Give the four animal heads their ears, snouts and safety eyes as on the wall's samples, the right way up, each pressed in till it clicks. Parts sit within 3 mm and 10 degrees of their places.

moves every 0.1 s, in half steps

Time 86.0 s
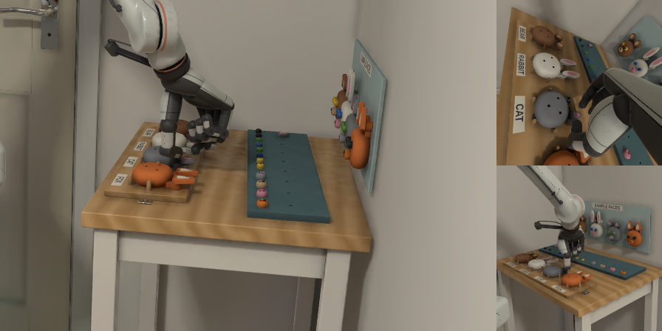C516 R480608629500600500562500578016t524540654i524593657m509562603r486557592l469556580e389473611

Rt500503500i500497500r500500501l501500504
R496500502t500509500i501491500
R494502504t500501500i500498500
Rt500506497i501493496m500500498r500500498l500500499
R498502500t500498500i500497500m500500501r499500500l500500501
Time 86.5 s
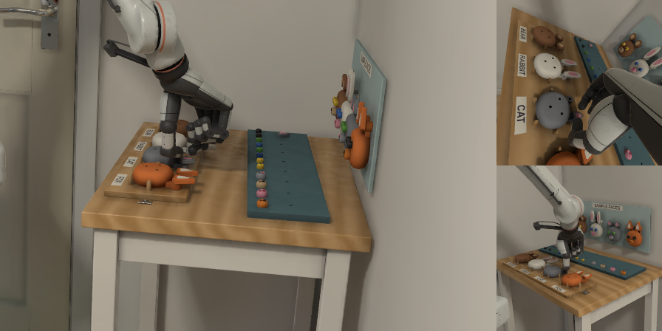C516 R479609630500600500562500578008t524545654i525587656m509562605r486557593l470555584e389473612

R498508500500500502500t500504501i500496501m500500501l500500501
R498516500t500502502i500497502r500500501
R498520500t500504500i500496500
R496530498t500503501
R496536496i500498501
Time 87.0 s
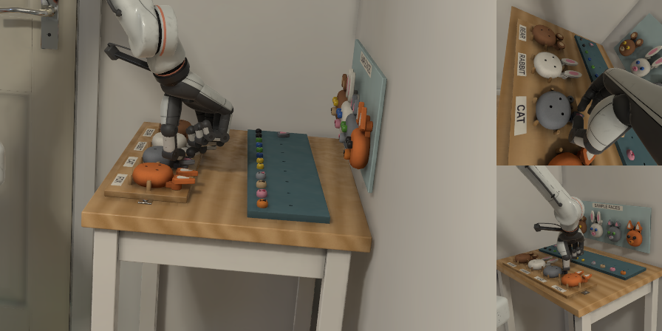C516 R479610630500600500562500578002t524549653i526582655m509562605r486557594l470555585e391474611

R496540496
R496542496t500502502
hold
hold
R496512496t500492503i498511503
R496486496t500490503i498513503
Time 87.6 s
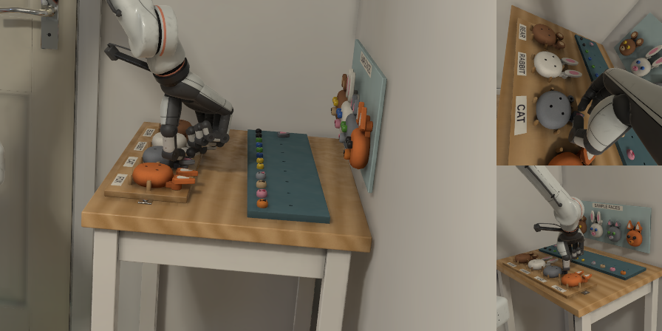C516 R479610630500600499562501578002t525549653i526584654m509562606r486557594l470555585e390474611

R496472498t500488503i498513503
R498466500t500494501i500502500
R500478500t500501500i500497500
hold
hold
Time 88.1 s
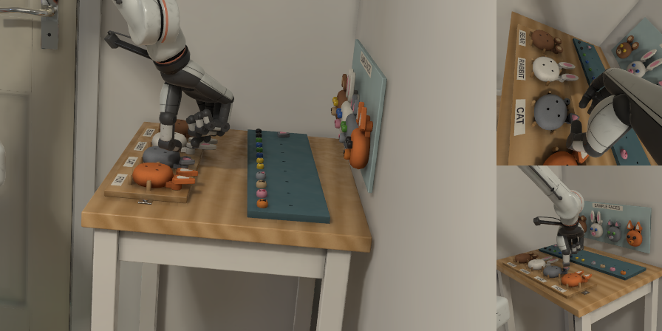C516 R479605630499600500562501578016t525540655i524593657m509562606r486557594l470555585e386472612

R498500500i500499499
hold
Rt500501500
hold
hold
R498500502
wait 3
R498498496 B500501500
